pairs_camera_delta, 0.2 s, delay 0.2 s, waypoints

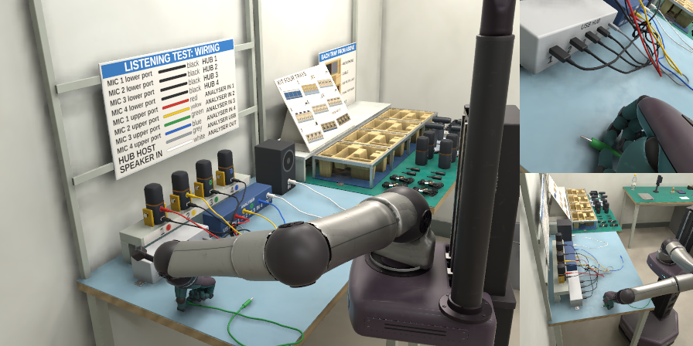R -171 320 1252, -12 90 42, 40 -34 85, 0, tips 18 36 105, 19 54 107, 6 43 73, -10 40 65, -21 39 59. Base. Camera 729, -4 -93 -35

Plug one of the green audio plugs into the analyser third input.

position x=+0 y=-7 z=-3 rotation rx=+0.0 ry=-0.5 rz=-0.1 grip=+1 thumb thumb_x=+2 thumb_y=+17 thumb_z=-8 index index_x=+3 index_y=-16 index_z=-9 middle middle_x=+0 middle_y=+0 middle_z=-4 ring ring_x=+0 ring_y=+0 ring_z=-4 little little_x=+1 little_y=+0 little_z=-3 | base forward=+0 left=+0 turn_left=+0.0
